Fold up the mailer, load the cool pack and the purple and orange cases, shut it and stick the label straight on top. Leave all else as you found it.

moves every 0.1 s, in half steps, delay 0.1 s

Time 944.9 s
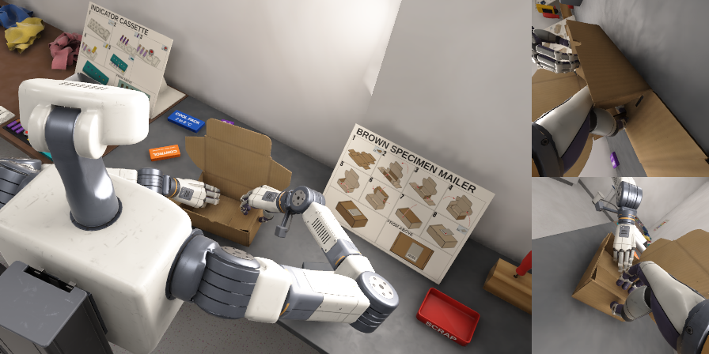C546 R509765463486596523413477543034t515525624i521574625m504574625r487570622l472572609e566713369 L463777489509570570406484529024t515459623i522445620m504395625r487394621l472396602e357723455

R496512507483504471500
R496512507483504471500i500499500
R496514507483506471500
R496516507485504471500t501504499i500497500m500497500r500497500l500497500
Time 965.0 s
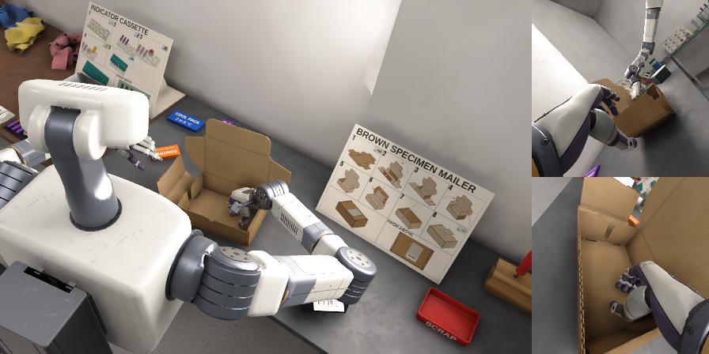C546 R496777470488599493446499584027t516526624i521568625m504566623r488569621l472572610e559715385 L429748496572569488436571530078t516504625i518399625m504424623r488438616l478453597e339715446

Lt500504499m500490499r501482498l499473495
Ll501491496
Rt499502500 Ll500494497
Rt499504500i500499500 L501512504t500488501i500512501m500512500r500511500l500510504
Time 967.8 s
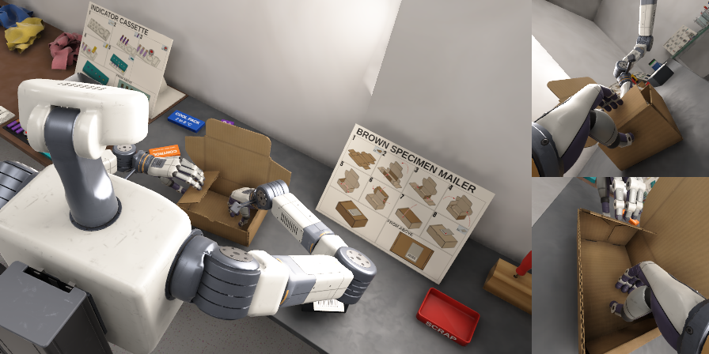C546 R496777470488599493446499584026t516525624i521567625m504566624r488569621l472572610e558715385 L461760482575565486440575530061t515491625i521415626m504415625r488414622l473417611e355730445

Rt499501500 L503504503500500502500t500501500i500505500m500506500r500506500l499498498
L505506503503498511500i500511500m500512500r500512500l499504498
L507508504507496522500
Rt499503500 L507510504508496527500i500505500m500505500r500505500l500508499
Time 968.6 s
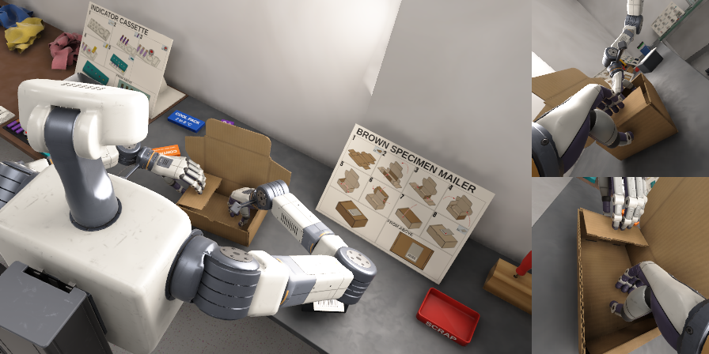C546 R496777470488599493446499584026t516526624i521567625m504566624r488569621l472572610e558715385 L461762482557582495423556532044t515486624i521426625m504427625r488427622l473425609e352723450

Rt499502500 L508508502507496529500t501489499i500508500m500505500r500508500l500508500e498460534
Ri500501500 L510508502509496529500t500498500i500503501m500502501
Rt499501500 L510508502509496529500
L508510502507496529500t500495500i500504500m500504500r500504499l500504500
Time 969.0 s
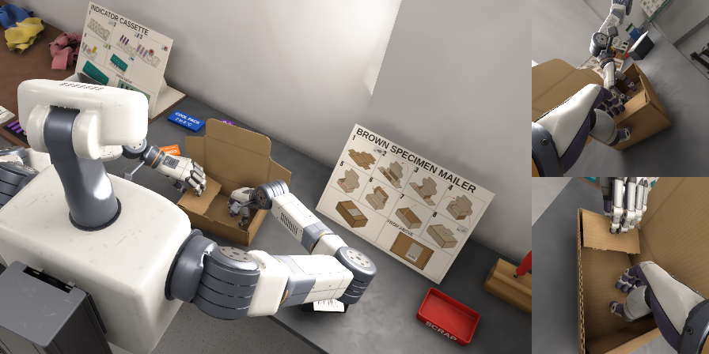C546 R496777470488599493446499584026t516525624i521567625m504566624r488569621l472572610e559715385 L461764483540592501413537533032t515480624i521433625m504433625r488434622l473432609e351716457

L505510503507496529500r500504500l500504500
Rt499502500 L507512504509496531500r500504500l500504500
L508514502511496532500
Ri500499500 L510514502511496532500t500498500i501500500
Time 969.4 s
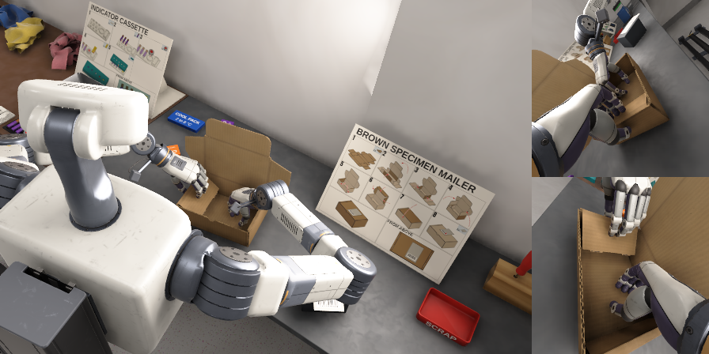C546 R496777470488599493446499584027t516525624i521568625m504566624r488569621l472572610e559715385 L462765483520598508407517532028t515478624i521436625m504435625r488439622l472437609e354710462

Rt499503500 L510514502508496533500t500500499i500499500m500500501
L509514504508494533500t500501500
Rt499502500 L507516504509496531500i500499500
L503524503502504523500t500501500
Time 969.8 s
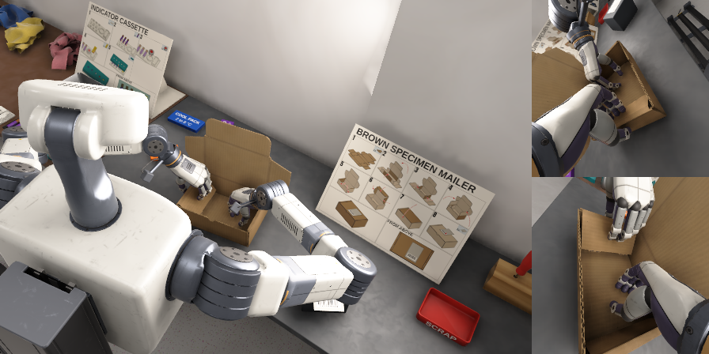C546 R496777470488599493446499584026t516526624i521567625m504566624r488569621l472572610e559715385 L462766483499599515404495529030t515480624i521435625m504435626r488439622l472437609e361708467

Ri500501500 L501532502497512514500i500499500
Rt499501500 L500534502494512507500
L500530502
L500524502
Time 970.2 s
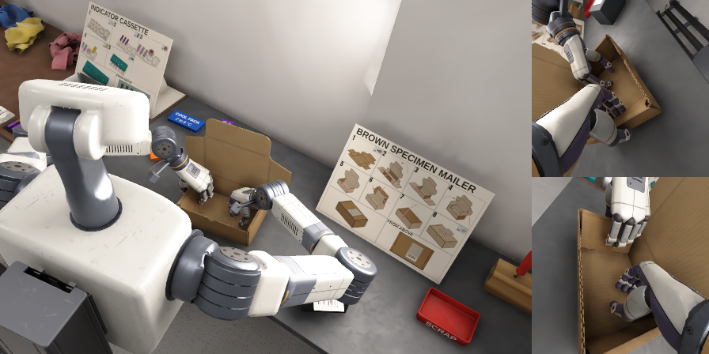C546 R496777470488599493446499584027t516526624i521568625m504566624r488569621l472572610e559715385 L462771482492598515407487534031t515481624i521434625m504435626r488439622l472437609e367708469

Rt499502500 L499522504
Rt499503500i500499500 Lt500501500
hold
Lt500498500i500494500m500492499r500490500l500490500
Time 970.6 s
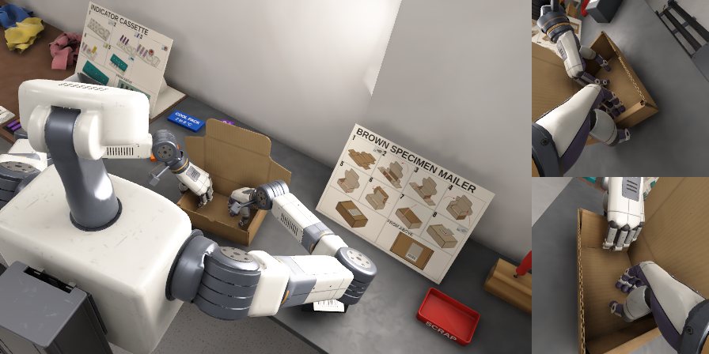C546 R496777470488599494446499584027t516525624i521568625m504566624r488569621l472572610e559715385 L462774482491599515407487535031t515481624i521434625m504435626r488439622l472437609e367710468

Lr500489499
Rt499502500 Lr500489499l500490500
Ri500501500 Lm500497500r500492499l500495500
Rt499501500 Lr500498500
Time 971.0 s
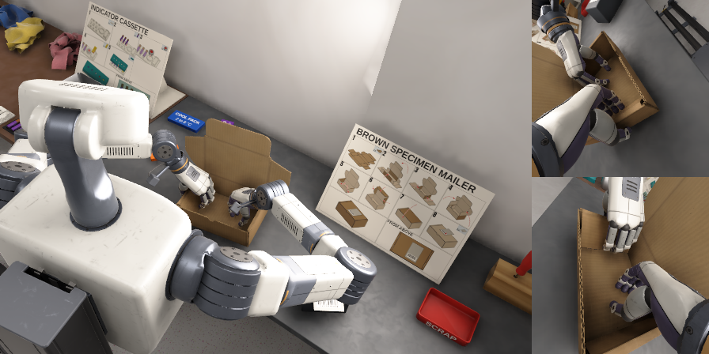C546 R496777470488599493446499584026t516525624i521567625m504566624r488569621l472572610e559715385 L462774482491599515407487535037t515479624i521428625m504427625r488427621l472427609e367710468

Lt500498500i500499500l500501500
L501504504499500498500t500495500m500504500r500504501l500505500
Rt499502500 L499502506497502495500r500504500
Rt499504500i500499500 L494502507496502491500t500499500m500499500r500505500l500502500
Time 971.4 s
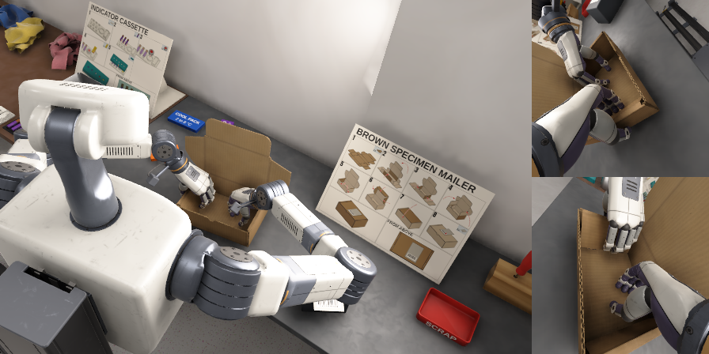C546 R496777470488599494446499584027t516525624i521568625m504566624r488569621l472572610e559715385 L462774482493599514407488535036t515478624i521426625m504427625r488427622l472429609e367710468

L494502507494502490500t501488497i500506499m500502499
L494502507494502490500t502477494i500512498m500506498
L494502507494504490500t502478494i500512498r500503499
Rt499503500 L497500505495504488500t502479494i500512498m500506499r500503499l500502500
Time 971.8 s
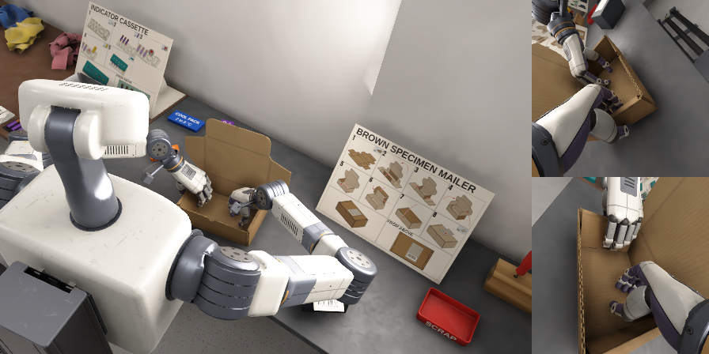C546 R496777470488599493446499584026t516526624i521567625m504566624r488569621l472572610e559715385 L460774483499599511407495537024t515470623i521431625m504430624r488431621l472430609e364710467

Rt499502500i500501500 L497500505495502488500t502480493i499513497m500506499l500503500
Rt499501500 L497500505495502488500t502479493i499514497m500507499r500502500l500503500
L497500505497502489500t502478492i499515496m501507498r500502500l500503500e487498495
L497500505496504491500t502477491i500516495m501508497l500503500
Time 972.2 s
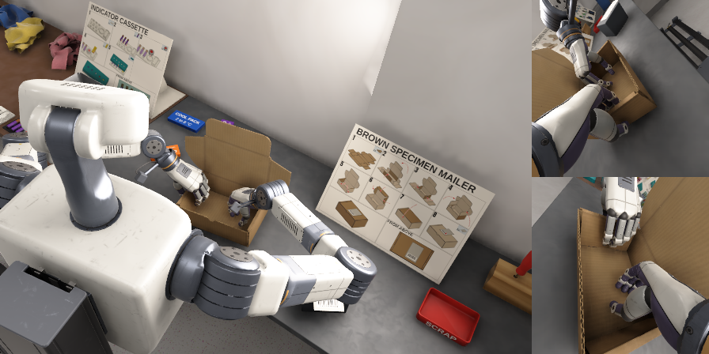C546 R496777470488599493446499584027t516525624i521568625m504566624r488569621l472572610e559715385 L460774483507599508408504539020t515467623i521432625m504432625r487433621l472432609e361711465

Rt499502500 L494500507496504491500t502476491i500517495m501509497r500503499
L494500507496502493500i500518494m500510497r500504499l501502500
Ri500499500 L497498505497500495500i499518494
Rt499503500 L501498502t502479491i499517494m500509497l500502500
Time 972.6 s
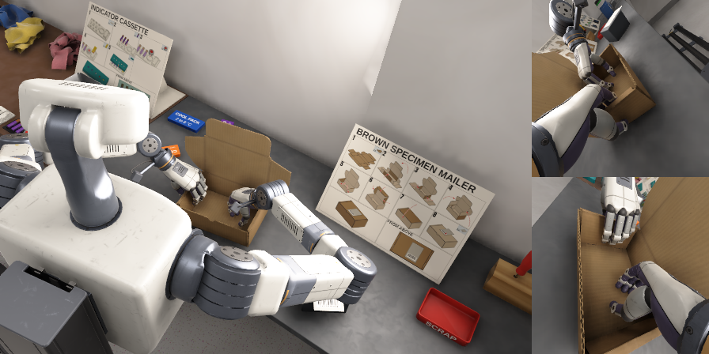C546 R496777470488599493446499584027t516525624i521568625m504566624r488569621l472572610e558715385 L458774484513599506409510540012t516463622i521436625m504435624r487435621l472435609e358711464

hold
L506502500502500507500t502480492i500510497m500504500r500501500l500503500
Rt499502500i500501500 L509506498506500516500t502480491
L511510499510498525500t502479491i499511497l500502500
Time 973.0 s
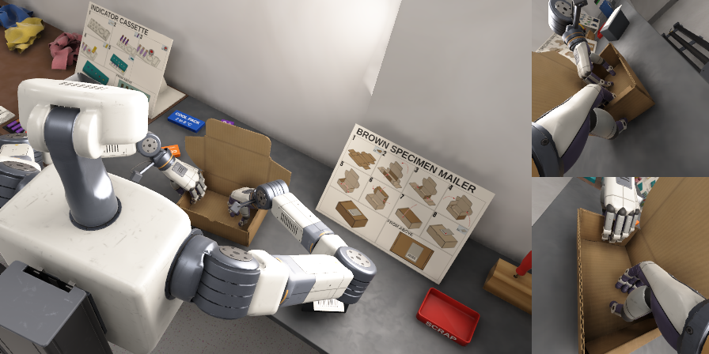C546 R496777470488599493446499584026t516525624i521567625m504566623r488569621l472572610e559715385 L458774484511599507409507540004t516460622i521441623m504441623r487437620l472438609e358711464

Rt499501500 L511512497512498528500t502478490i499512496m500505498r500501500l500502500
L511514499511496530500l500502500
Rt499502500 L511516499511496530500
Ri500499500 L508516500509498523500r500501500
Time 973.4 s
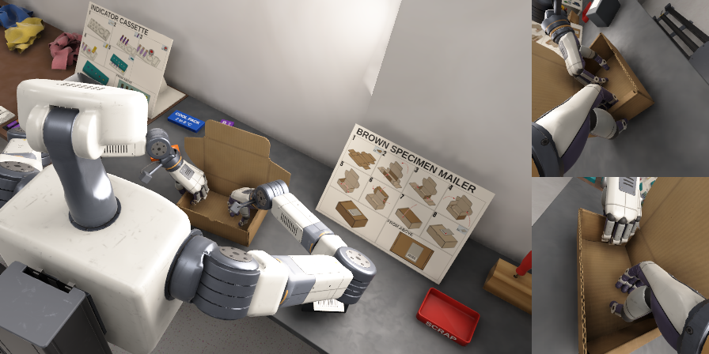C546 R496777470488599493446499584027t516525624i521568625m504566624r488569621l472572610e558715385 L459774484493599515408488538004t515462622i520443623m504442623r487438620l472440609e364709468

Rt499503500 Lt502476489i500509497
hold
hold
Rt499502500 L501510502494502492500t501482493i500506498m500502500
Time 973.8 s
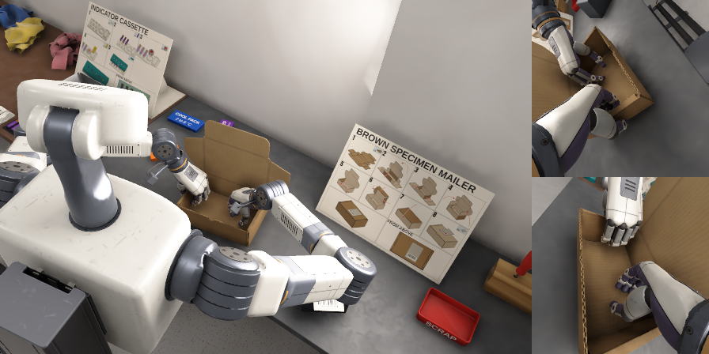C546 R496777470488599494446499584026t516526624i521567625m504566624r488569621l472572610e558715385 L459774484486597518409480537004t515462623i521443623m504443622r487439620l472441609e367708469

Ri500501500 L499506504490502481500t500495498i500502499m500501500
Rt499501500 L497502505488504474500t500501500i500499500m500499500r500498500l500499500
L497498505488504474500t500503500i500497500m500497500r500496500l500496500
L499498506492502484500t500506500i500494500m500494500r500494500l500493500
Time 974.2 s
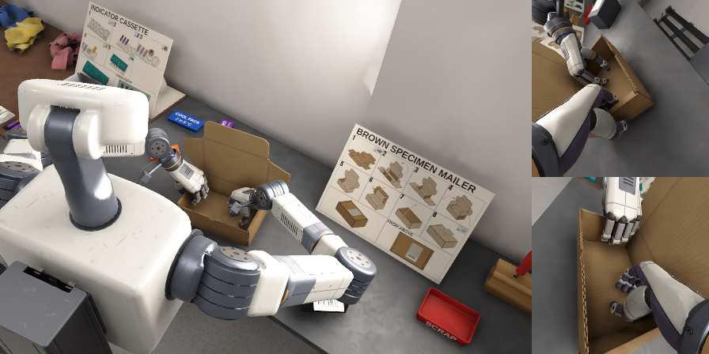C546 R496777470488599493446499584027t516525624i521568625m504566624r488569621l472572610e559715385 L459774484499599512408494539007t515464623i521442623m504442623r487438620l472440609e363709467

Rt499503500i500499500 L501494504t500511500i500489501m500490501r500495501l500491500
Rt499504500 L501470502t500510501i500491502m500493502r500496501l500491500
L501438504t500506501m500495502r500497501e490468514
L501420504
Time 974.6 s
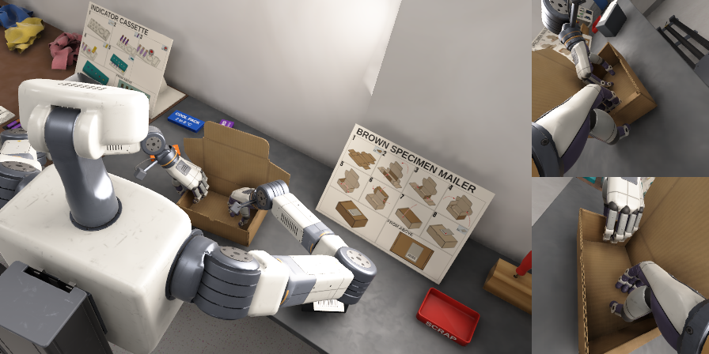C546 R496777470488599493446499584026t516526624i521567625m504566624r488569621l472572610e559715385 L459769484504599510408500540027t515474624i521432625m504433624r487432621l472430609e360709466

Rt499503500 L500422506498500501500
Rt499502500 L489450518488500505500m500499500
Rt499501500i500501500 L480482530479500509500
L483510525484500508500
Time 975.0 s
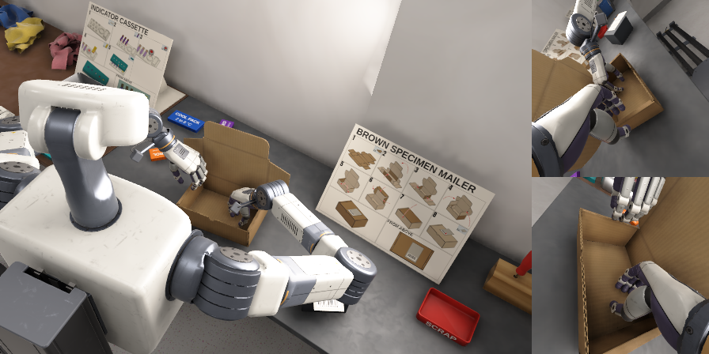C546 R496777470488599493446499584026t516526624i521567625m504566624r488570621l472572610e559715385 L457756485502600506408500539029t515475624i521431625m504431625r487431621l472428609e358702469

Rt499500500 L495522513
Rt499501500 L499528504498500501500
Rt499502500 L501528502
Rt499504500i500499500 L501530504
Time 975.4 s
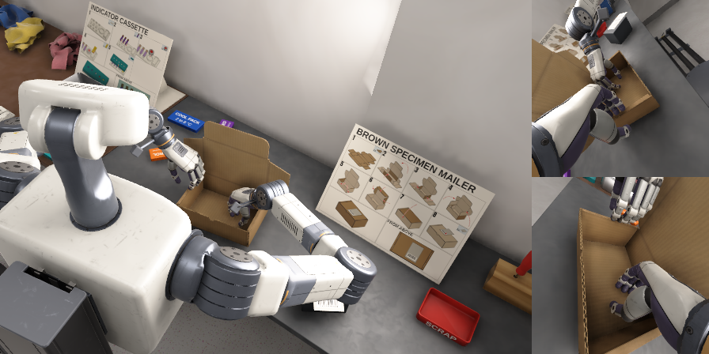C546 R496777470488599494446499584027t516525624i521568625m504566624r488569621l472572610e559715385 L455759487500600500408500540029t515475624i521431625m504432624r487431621l472428609e360703469

L499536504m500498502
L497534505
Lm500495505
Rt499501500 Lm500494506
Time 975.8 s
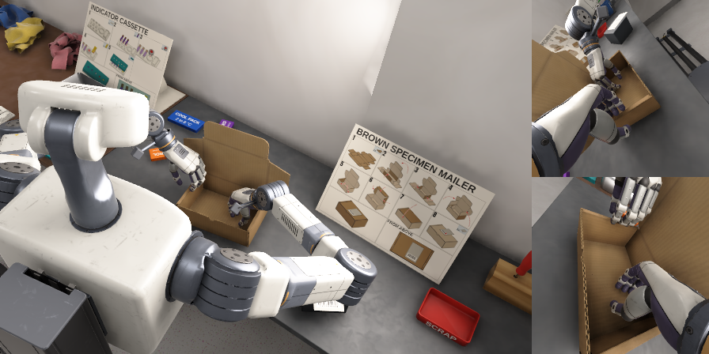C546 R496777470488599494446499584026t516527624i521567625m504567624r488570621l472572610e559715385 L456760486502600500408502540027t515475624i521431625m504435621r487431621l472428609e360704469

Rt499500500i500501500 Lm500493507
Lm499492507
R502504499t499499500 L492508506t500513500i500487500m499482506r500488500l500487500
R502464499t499501500 L490472508499498506500t500523500i500477500m499464504r500482501l499478498
R502422500t499502500i500499500 L479444509499488504500m499460502r500484501l500480498e472464503
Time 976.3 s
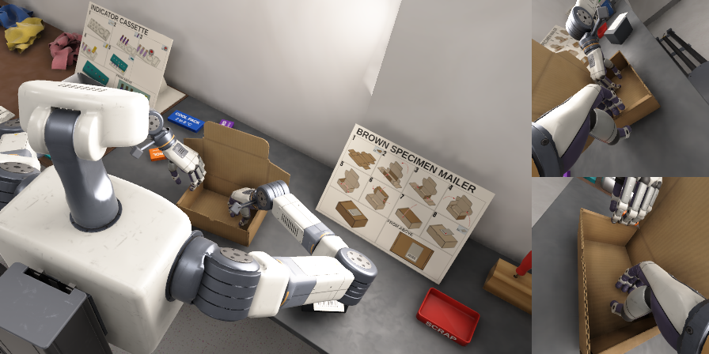C546 R497777469488599493446500584027t516526624i521568625m504568625r488570621l472572610e559715385 L455759487501600500408501540039t515481624i521425626m504429625r487425622l472421610e360704469

R502390500t500498501i500501500m500501500 L464430512500472502500t500513500m500481499r500486500
R506390491500502500500t500497501 L439440514500456500500m501502499
R514398485 L421456519500442500500m501510499r500495499
R540422473500506498500e537452466 L411470527500436500500
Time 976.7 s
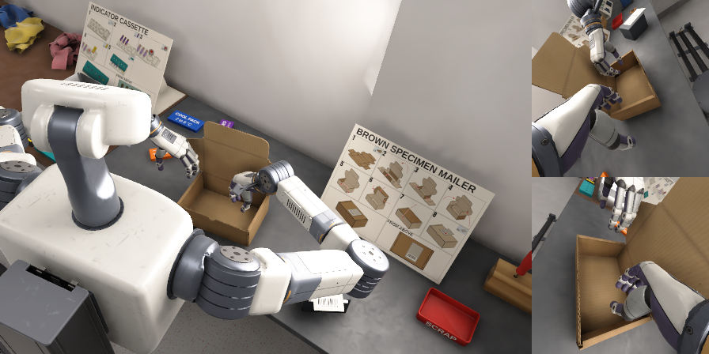C546 R498757469488599493447500585029t515525624i521569625m504569625r488570621l472572610e563709385 L447747490500600500402500518078t515499624i521408625m504402626r487408622l472406607e351697467

R572446452501510496500 L410472531500432500500
R600464430501512494500 L411472527500432502500
R609472420501514494500 L414470524500434502500
R611474419502514492500 L430476517500448500500
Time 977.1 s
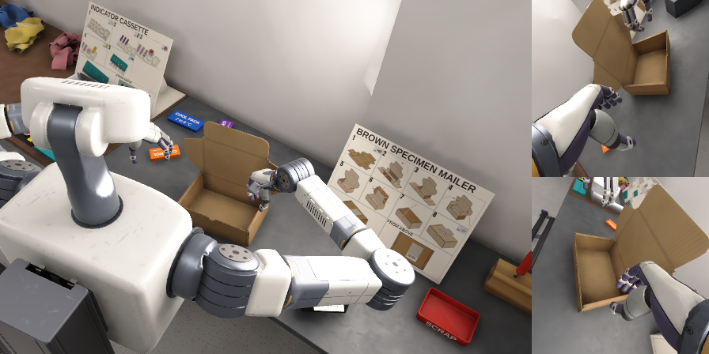C546 R513746459491599495453500588030t515524624i521569625m504570625r488570621l472572610e572699373 L429741495500600500404500472076t515499624i521408625m504407625r487407621l472406607e333688457

R610476422502514492500 L462488511500472500500
R612478423502514492500
R612478425501516494500 L501502502
R613474421502516492500
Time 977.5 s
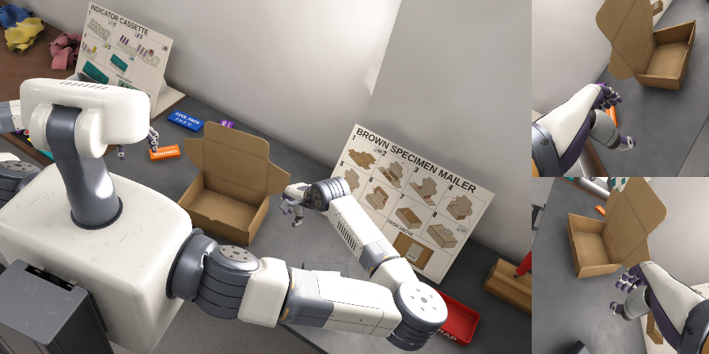C546 R535741443496600498462500592030t515524624i521569625m504570625r488570621l472572610e578688349 L422738497500600500411500455076t515499624i521408625m504407625r487407621l472406607e326683451

R611474421502514492500
R586480437501510494500
R545490468500506498500
R514498493
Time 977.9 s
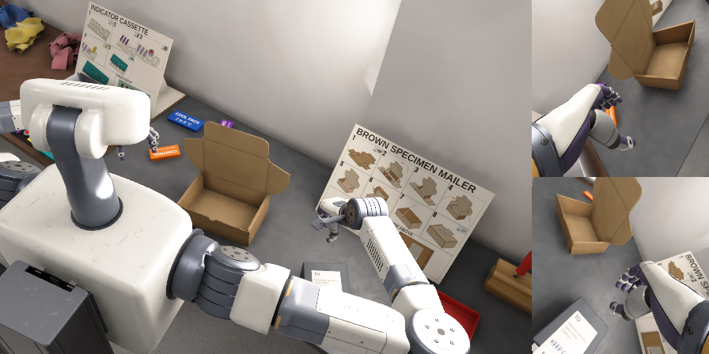C546 R555736429500600500470500596030t515524624i521569625m504570625r488570621l472572610e576675328 L422738497500600500411500455076t515499624i521408625m504407625r487407621l472406607e326683451

hold
hold
hold
hold
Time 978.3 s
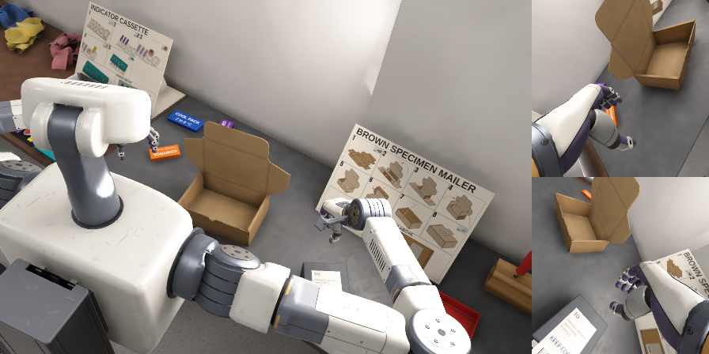C546 R556736429499600499471500596030t515524624i521569625m504570625r488570621l472572610e576674327 L422739497500600500411500455076t515499624i521408625m504407625r487407621l472406607e326683451

L499500498
R499500498 L499498498
L497498497
L499498498
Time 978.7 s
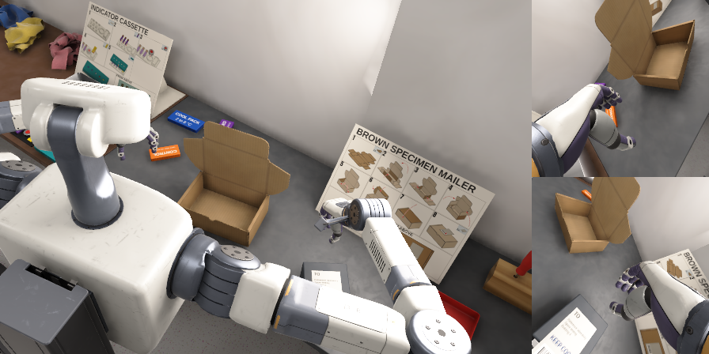C546 R555736429499600499471500596030t515524624i521569625m504570625r488570621l472572610e576674327 L421738497500600500411500455076t515499624i521408625m504407625r487407621l472406607e326683451

hold
hold
hold
B500501499
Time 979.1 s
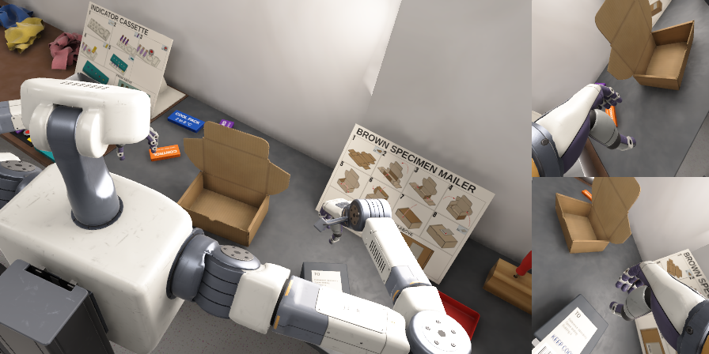C546 R555736428499600499471500596030t515524624i521569625m504570625r488570621l472572610e575673326 L421738497500600500411500455076t515499624i521408625m504407625r487407621l472406607e326683450

B501505495
B503511487
B504519477
B505527468
